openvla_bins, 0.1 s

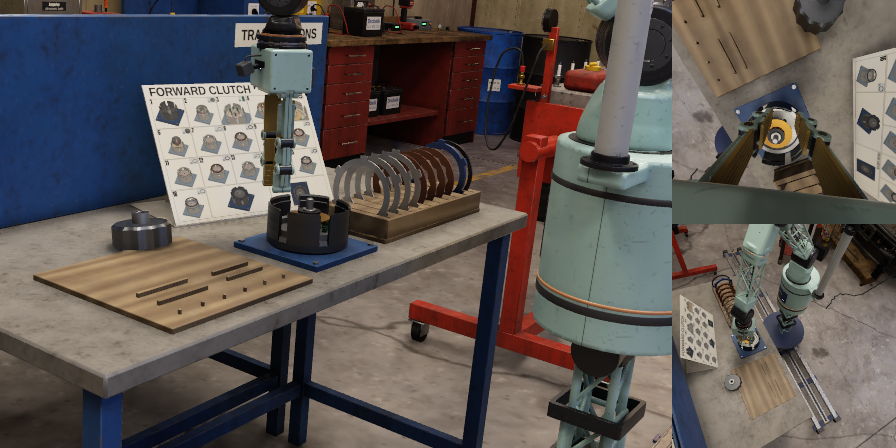R -112 -90 1795, -5 96 26, -38 -26 89, 46. Camera 535, 8 -96 -27

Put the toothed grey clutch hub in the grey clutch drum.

110 128 124 127 128 126 66
